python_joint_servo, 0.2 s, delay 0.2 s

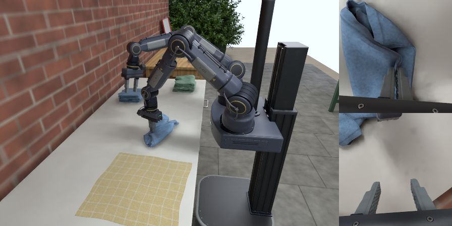R joints -11 56 24 55 -35 71 -114, 624 1 1019, 14 16 -98, 50 84 21, 50. L joints -21 54 -13 95 -16 37 87, 489 98 830, 0 0 -100, 88 -48 0, 3. Torso joints 530. Base. Camera 212 1088 1457, 16 -88 -46, -99 -17 -3
right.servo_j([-0.195, 0.984, 0.414, 0.960, -0.602, 1.242, -1.996])
right.gripper.move(0.050)
left.servo_j([-0.360, 0.937, -0.221, 1.661, -0.275, 0.650, 1.521])
left.gripper.move(0.003)
torso.move(0.530)
base.move(0.000, 0.000, 0.000)

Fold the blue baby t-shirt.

right.servo_j([-0.195, 0.982, 0.413, 0.966, -0.604, 1.236, -1.994])
left.servo_j([-0.359, 0.928, -0.218, 1.668, -0.275, 0.647, 1.516])
left.gripper.move(0.000)
